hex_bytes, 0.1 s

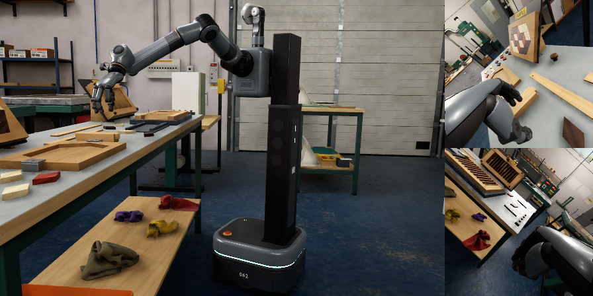R 102 56 2582, -1 100 0, -100 -1 -4, 0, tips 16 40 122, 24 52 125, 6 50 124, -13 41 61. L -428 89 1366, 0 100 1, 29 -1 96, 56, tips 17 -10 124, 27 -83 125, 6 -83 124, -13 -41 66. Base. Camera 1051, 0 17 99, 100 -2 0

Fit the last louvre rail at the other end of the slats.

800800800800800800FFF8008008008008008008008008008008008007C670381280780576A692800800800800800800800800800800800800800800800
